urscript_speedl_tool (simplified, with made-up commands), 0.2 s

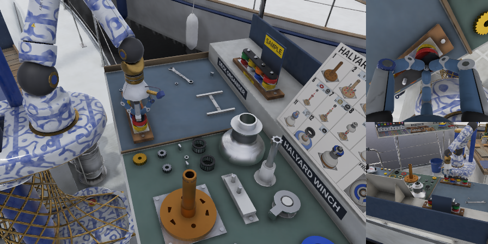R -149 643 766, 0 100 0, -78 0 -62, 11, tips 0 -14 132, 11 7 132, -12 6 132. Base. Camera 1577, 1 66 75, 100 -1 0

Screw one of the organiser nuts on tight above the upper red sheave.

speedl(in_tool([0.002, 0.004, -0.001, -0.01, 0.00, -2.11]), a=5)
rq_move(224)
set_thumb([0.000, -0.015, 0.000])
set_index([0.015, 0.010, 0.000])
set_middle([-0.011, 0.007, 0.000])
set_base([0.000, 0.000, 0.00])
